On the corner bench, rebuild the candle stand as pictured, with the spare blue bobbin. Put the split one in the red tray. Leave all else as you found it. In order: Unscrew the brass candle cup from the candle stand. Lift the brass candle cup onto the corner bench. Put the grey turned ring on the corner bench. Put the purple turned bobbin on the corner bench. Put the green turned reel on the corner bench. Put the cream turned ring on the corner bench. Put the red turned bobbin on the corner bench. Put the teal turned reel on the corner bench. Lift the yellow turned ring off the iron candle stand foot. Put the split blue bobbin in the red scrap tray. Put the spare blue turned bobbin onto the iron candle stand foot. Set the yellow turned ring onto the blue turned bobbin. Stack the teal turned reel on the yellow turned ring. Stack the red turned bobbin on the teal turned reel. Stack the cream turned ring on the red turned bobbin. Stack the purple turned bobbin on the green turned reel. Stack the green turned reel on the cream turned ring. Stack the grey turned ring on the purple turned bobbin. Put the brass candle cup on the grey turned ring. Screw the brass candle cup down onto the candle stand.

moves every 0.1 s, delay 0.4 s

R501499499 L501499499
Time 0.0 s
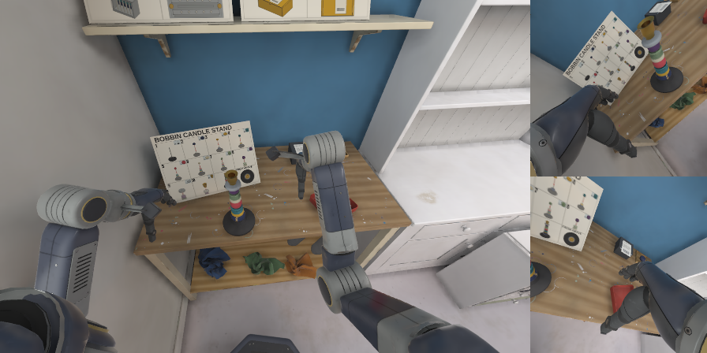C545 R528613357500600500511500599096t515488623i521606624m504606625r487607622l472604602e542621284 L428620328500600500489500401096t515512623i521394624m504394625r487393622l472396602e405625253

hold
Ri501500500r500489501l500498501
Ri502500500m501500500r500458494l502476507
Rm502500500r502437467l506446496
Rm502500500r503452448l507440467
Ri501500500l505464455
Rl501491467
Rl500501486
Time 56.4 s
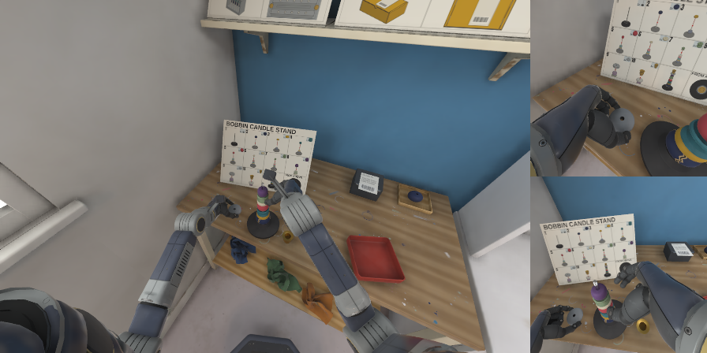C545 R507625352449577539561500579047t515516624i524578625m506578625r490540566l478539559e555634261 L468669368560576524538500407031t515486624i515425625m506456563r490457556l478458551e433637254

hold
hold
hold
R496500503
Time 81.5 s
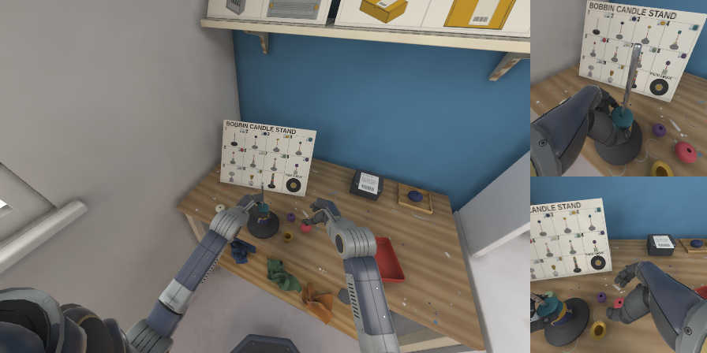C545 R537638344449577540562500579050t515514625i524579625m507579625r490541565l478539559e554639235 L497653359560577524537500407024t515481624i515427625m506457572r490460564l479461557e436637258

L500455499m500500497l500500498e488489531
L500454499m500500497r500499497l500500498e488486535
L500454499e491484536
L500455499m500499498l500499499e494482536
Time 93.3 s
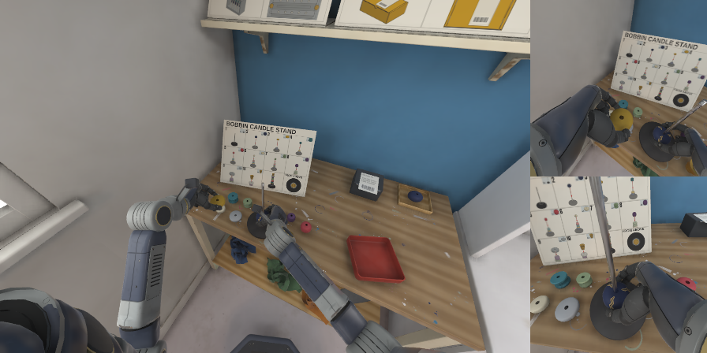C545 R499666359449577539562500579053t515513624i523583626m507579626r490540566l479539560e556636255 L460630352560577524538500407027t515482624i515425625m506455563r490457556l478459551e436638251

Ri500494500
Rt500502500i500499500m500498500
Rt500506500i500498499m500495500r500500499l500500499
Rt501511499i500495499m499494499r500500497l500500497
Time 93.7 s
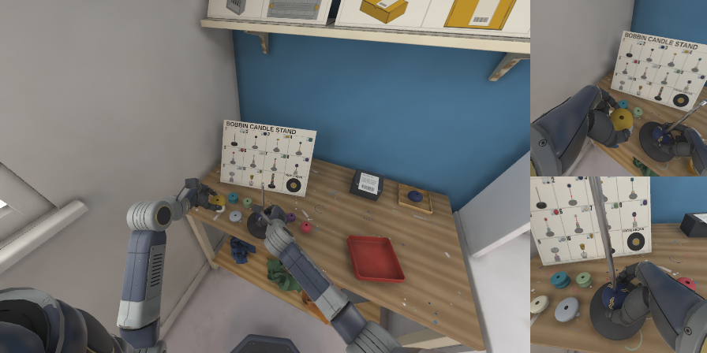C545 R499666359449577539562500579050t515511624i523577626m507575625r490540566l479539560e556636255 L460630352559577524538500407027t515482624i515425625m506455563r490457556l478459551e436638251

Rt501513499i500494499m499494498l501500497
Rr500500497
R501497499t500512499i499493499m500493498r500500497l501501497
R501488499r500500497
R501478499r500500497l500500498
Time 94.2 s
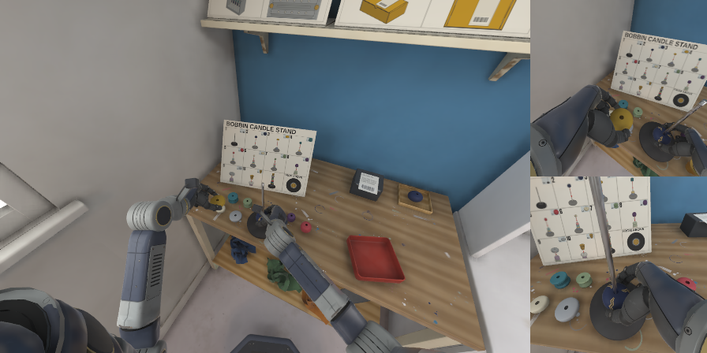C545 R499666359449577539562500579047t515513624i524576625m506574625r490540564l479539558e556636255 L460630352559577524538500407027t515482624i515425625m506455563r490457556l478459551e436638251

R500466499r500500497l500500498
R500457499
R501453498
R501453499r500501498l500501498
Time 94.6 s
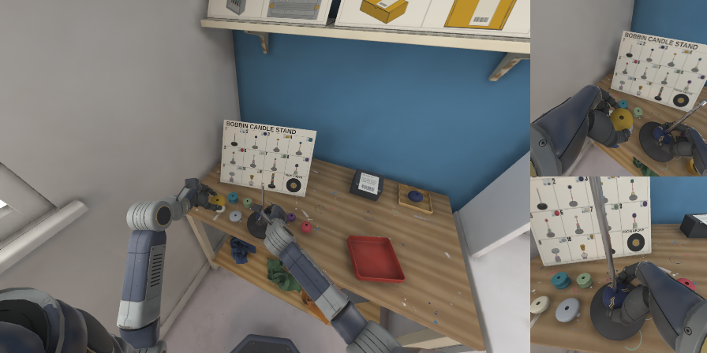C545 R499663359449577539562500579046t515513624i524576625m506574625r490540561l479540555e556636255 L460630352560577524538500407027t515482624i515425625m506455563r490457556l478459551e436638251

R500453499e500491523
R500453498e500490525
R501454499r499502499l500501499e498488526
R500453499
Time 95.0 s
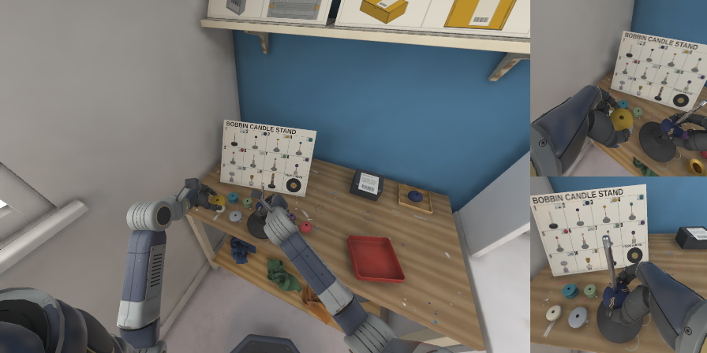C545 R499644359449577540562500579046t515513624i524576625m506574625r490540558l479540553e555634261 L460630352560577524538500407027t515482624i515425625m506455563r490457556l478459551e436638251

R500454498
R501459498500499500500
R507466496500497500500
R515473493500495500500
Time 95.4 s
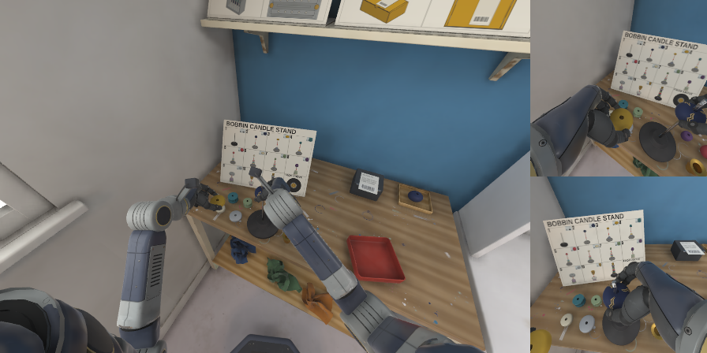C545 R499624359449577540562500579046t515513624i524575625m506574625r490542556l478541551e554629273 L460630352560577524538500407027t515482624i515425625m506455563r490457556l478459551e436638251

R529486489500491500500
R541499485500487500500
R545507483500486501500e526516470
R543512482500487501500e521515467 Lt502489499
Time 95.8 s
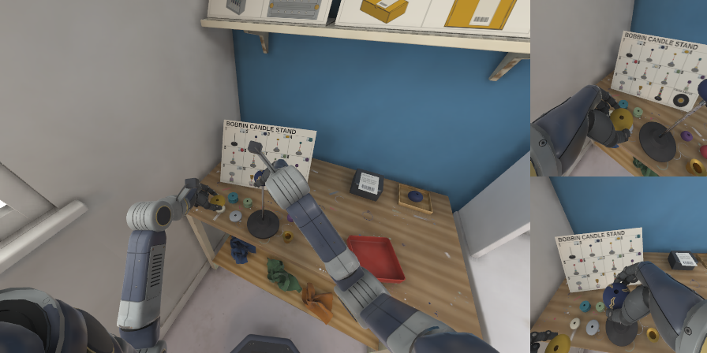C545 R501608358448577538559500581046t515513624i524575625m506574625r490542556l478542551e554624280 L460630352560577524538500407027t515482624i515425625m506455563r490457556l478459551e437638251

R542517483500487500500e514515465
R542521483500486500500e509514465
R543524483500485500500
R543525482500486500500
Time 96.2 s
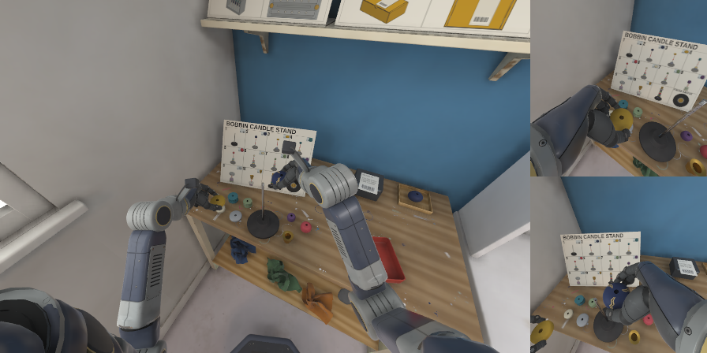C545 R517608351442577528543500590046t515513624i524575625m506574625r490542556l478542551e563630268 L460630352560577524538500407027t515482624i515425625m506455563r490457556l478459551e436638251

R544525482500486500500
R544525482500486499500
R543525482500486499500
R543526482500486500500
